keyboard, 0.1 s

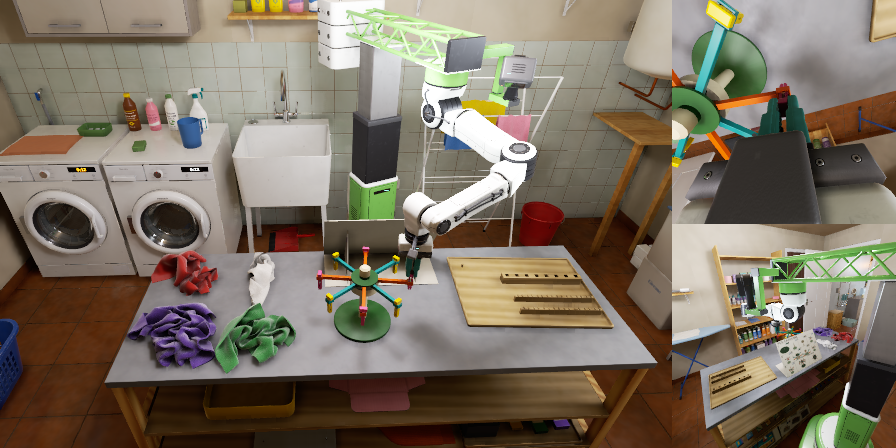R 233 846 999, 0 100 0, 100 0 -9, 11. Base. Camera 1074, 0 56 83, 100 0 0

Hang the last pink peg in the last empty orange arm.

> f6 w1 x11
